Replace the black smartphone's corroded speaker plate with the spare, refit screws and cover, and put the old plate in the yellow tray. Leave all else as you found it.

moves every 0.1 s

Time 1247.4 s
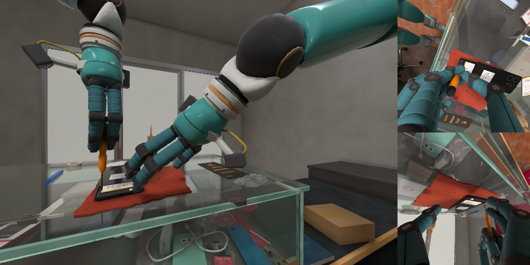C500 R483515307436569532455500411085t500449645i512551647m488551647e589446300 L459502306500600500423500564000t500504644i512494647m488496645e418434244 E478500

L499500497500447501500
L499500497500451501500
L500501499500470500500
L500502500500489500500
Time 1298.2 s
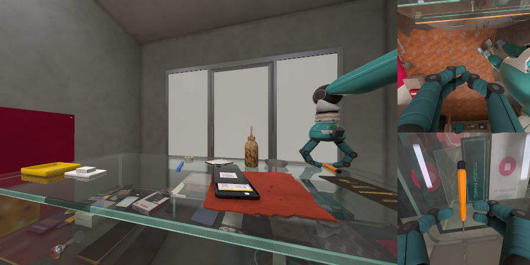C500 R602527358500600500406500535031t500474629i512522631m488522631e618454285 L421474260500600500593500463000t500504645i512496646m488496646e383444202 E478500

Rt500510497i500497498m500497498
Rt500512496i500495497m500495497
Ri500495498m500495498
Rt500495503i500501502m500501502
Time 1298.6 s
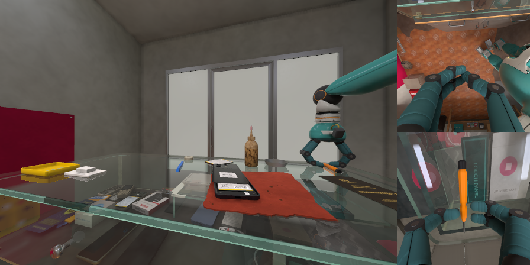C500 R602528358500600500406500535015t500486626i512518628m488518628e618454285 L421474260500600500593500463000t500504645i512496646m488496646e382444202 E478500

hold
Rt500493503i500503502m500503502
Rt500496501i500503501m500502501
Rt500497501m500502501
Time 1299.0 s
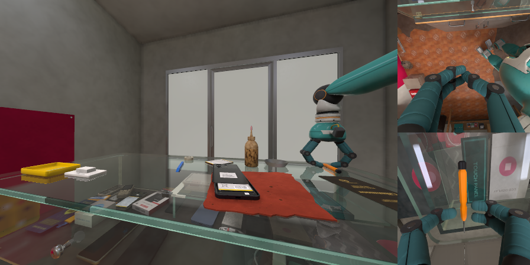C500 R602528358500600500406500535023t500479629i512520630m488520630e618454285 L421474260500600500593500463000t500504645i512496646m488496646e382444202 E478500

Rt500497501i500502501
R500500500t500494501i500505501m500505501
R500491500t500484503i500515502m500515502
R500480500t500478509i500523510m500523510
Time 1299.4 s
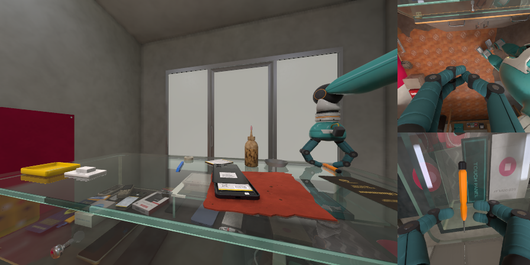C500 R602526358500600500406500535037t500472630i512526631m488526631e618454285 L421474260500600500593500463000t500504645i512496646m488496646e382444202 E478500

R498476498t500485510i500513509m500514509
R493478494500499500500t500495507i500507507m500507507
R481480484500498500500
R469483473499496500500
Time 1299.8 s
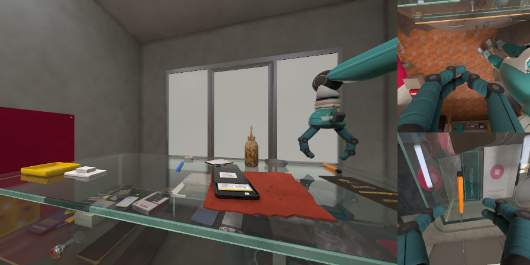C500 R598516354500600500406500534066t500458640i512541641m488541641e620451281 L421474260500600500593500463000t500504645i512496646m488496646e382444202 E478500

R463485467499495500500i500499501e509493485
R460486465500495500500e507494486
R460487464500495501500e505495489
R460491465498495500500t500499500
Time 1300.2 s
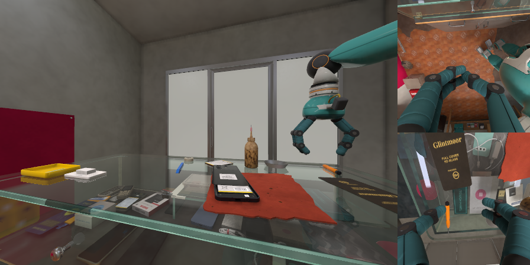C500 R582510339500600501404500526064t500459641i512540642m488541642e624449276 L421475260500600500593500463000t500504645i512496646m488496646e383444202 E478500

R459488469499495501500
R458489472499495501500
R456494476499496501500
R456498483499496500500
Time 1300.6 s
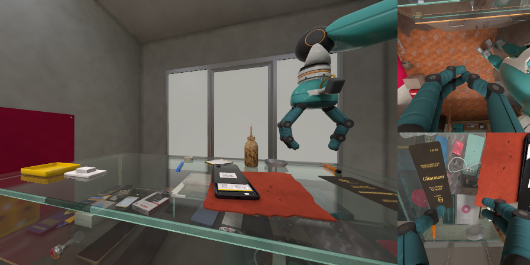C500 R564506326500600501402500520065t500458641i512540642m488541642e622447277 L421474260500600500593500463000t500504645i512496646m488496646e382444202 E478500

R455502491499496500500e477487520
R453504496499496501500e471487522
R453504498500496501500e470488521
R453506498500496500500
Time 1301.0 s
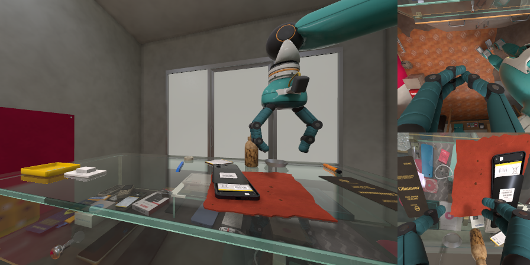C500 R544507323500600500401500514065t500458641i512540642m488541642e610441286 L421474260500600500593500463000t500504645i512496646m488496646e383444202 E478500

R452506498500496500500
R452506499500497501500
R452506499500497501500
R456505499500496500500e462495515
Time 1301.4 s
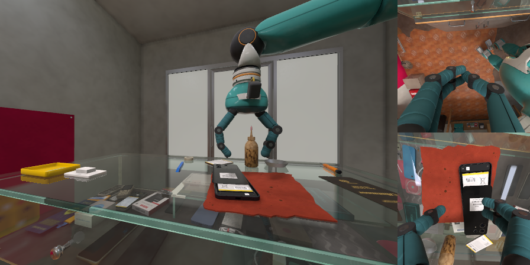C500 R523510322500600500400500508065t500458641i512540642m488541642e593439295 L421475260500600500593500463000t500504645i512496646m488496646e383444202 E478500

R473504499
R491501500
R500499500501500501500
hold
